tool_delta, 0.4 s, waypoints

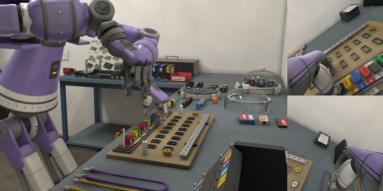R -18 166 806, 0 100 -1, 82 -1 -57, 19, tips 15 23 124, 15 70 125, 7 44 74, -10 40 66. L 43 337 1135, -7 100 1, -94 -7 33, 20, tips 13 -22 123, 15 -70 125, 6 -43 74, -10 -40 66. Base. Camera 384, 0 21 98, 100 0 0

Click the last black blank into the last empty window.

R500502500t500500500i500500500m500500500r500500499 L498502493501499500498t504498501i500500500m500500500r500500500 B500500500
